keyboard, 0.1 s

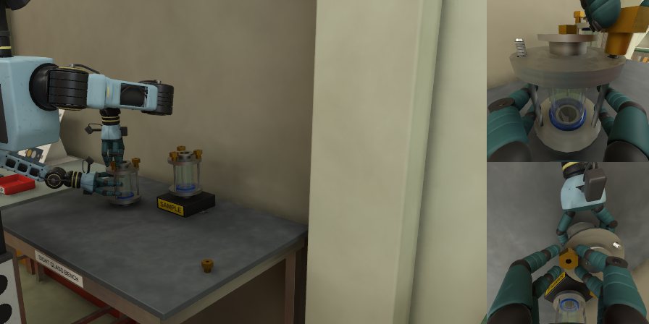R -456 442 1606, 0 100 0, -1 0 100, 21, tips 19 -19 131, 19 19 131, -19 18 131, -19 -18 131. L -456 543 1650, 97 17 16, 16 0 -99, 85, tips 19 50 132, 19 -51 132, -19 -51 132, -19 50 132. Base. Camera 617, 0 27 96, 100 0 0

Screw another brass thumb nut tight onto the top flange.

R> x10 L> x15
